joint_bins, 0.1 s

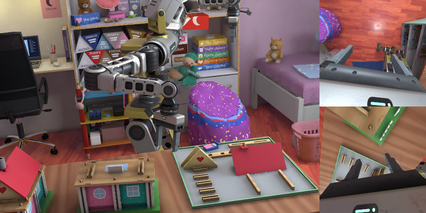R joints 88 118 -94 117 -100 89 119, 198 -550 966, -8 -15 -99, -87 49 0, 68. L joints -5 117 15 101 119 -93 16, 362 420 1151, 0 0 -100, 0 -100 0, 110. Torso joints 442. Base. Camera 518 -1765 1608, -25 90 -36, 97 24 -6

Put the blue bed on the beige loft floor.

126 122 127 135 128 125 127 158 128 128 128 128 128 128 128 255 128 128 128 128
